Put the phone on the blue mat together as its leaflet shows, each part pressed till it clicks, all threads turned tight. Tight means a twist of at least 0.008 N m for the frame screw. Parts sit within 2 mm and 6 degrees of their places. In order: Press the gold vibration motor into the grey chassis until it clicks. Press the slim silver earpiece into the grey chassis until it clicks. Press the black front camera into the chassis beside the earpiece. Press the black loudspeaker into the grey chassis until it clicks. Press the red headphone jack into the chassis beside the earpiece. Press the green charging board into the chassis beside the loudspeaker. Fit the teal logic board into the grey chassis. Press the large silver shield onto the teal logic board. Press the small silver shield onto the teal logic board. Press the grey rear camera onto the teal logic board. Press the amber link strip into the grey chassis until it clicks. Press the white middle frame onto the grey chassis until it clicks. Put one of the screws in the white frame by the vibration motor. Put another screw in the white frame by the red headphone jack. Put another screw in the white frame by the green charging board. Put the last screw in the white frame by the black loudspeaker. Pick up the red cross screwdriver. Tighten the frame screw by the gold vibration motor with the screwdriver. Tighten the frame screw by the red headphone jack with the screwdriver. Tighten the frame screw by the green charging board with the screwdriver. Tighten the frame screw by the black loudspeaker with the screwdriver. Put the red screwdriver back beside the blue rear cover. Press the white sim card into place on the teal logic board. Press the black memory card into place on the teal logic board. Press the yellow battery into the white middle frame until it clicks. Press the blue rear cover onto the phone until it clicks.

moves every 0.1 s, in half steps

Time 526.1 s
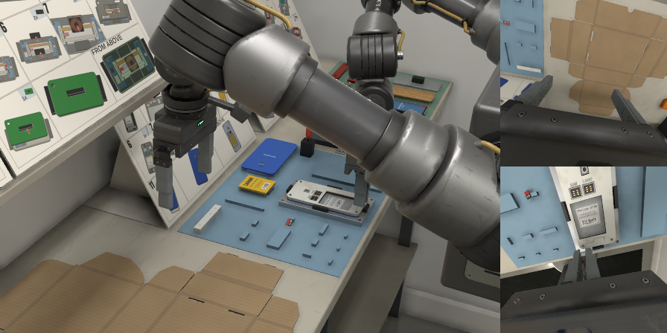C529 R565691571500600500542500591009e574593623 L486651512500600500457500410110e497567453

hold
R500500500
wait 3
L500502500500502500500
L502504501500508500500
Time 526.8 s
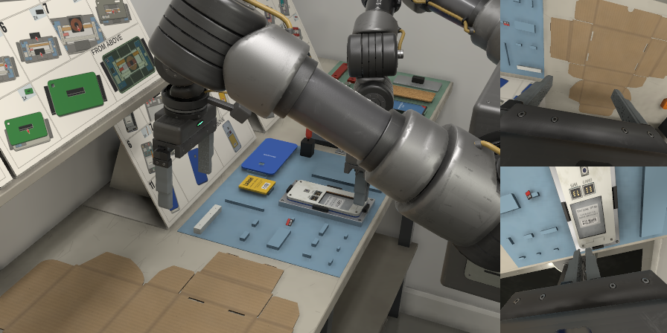C529 R565691571500600500542500591009e574593623 L486652512500600500456500410110e497567453

L503508503503514500500
L505512504504520498500
L506514505504524498500
L506518505504530498500
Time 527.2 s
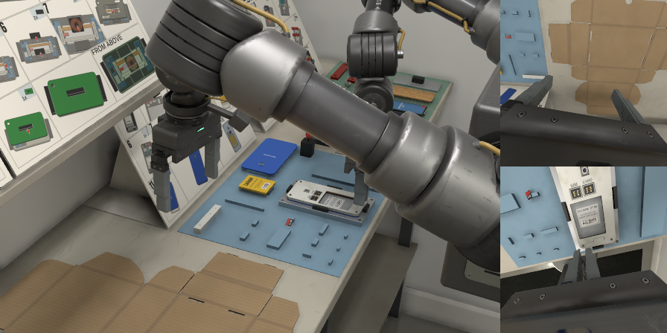C529 R565691571500600500542500591009e574593623 L487654513501600502443503418110e496569452

L508520506506536499500
L511524509507542501500e488522490
L514526509508546499500
L515528510510550500500
